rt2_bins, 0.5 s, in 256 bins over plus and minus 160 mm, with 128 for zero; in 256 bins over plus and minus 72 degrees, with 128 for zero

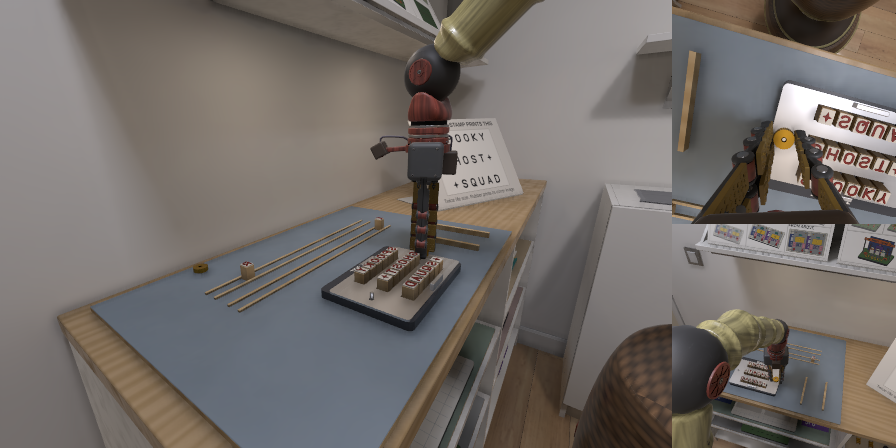R 443 142 51, 0 0 -100, -65 76 0, 25. Camera 68 533 261, 83 -47 -31, -50 -86 -3

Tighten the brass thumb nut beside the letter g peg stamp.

0 128 128 128 128 129 196 202
